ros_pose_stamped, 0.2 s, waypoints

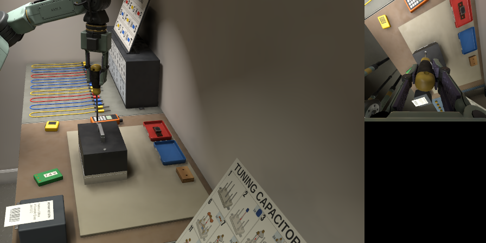R 609 122 293, -3 -4 -100, 91 -42 -1, 32. Base. Camera 473 -1078 750, 31 84 -45, 95 -31 7
pose: {position: {x: 0.6094, y: 0.1217, z: 0.2930}, orientation: {x: 0.842, y: 0.538, z: -0.025, w: 0.008}}
gripper: {position: 0.0317}
base: {forward: 0.0000, left: 0.0000, turn_left: 0.000}

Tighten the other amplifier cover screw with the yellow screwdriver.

pose: {position: {x: 0.6094, y: 0.1217, z: 0.2930}, orientation: {x: 0.681, y: 0.732, z: -0.022, w: 0.014}}
gripper: {position: 0.0228}
base: {forward: 0.0001, left: 0.0000, turn_left: 0.000}
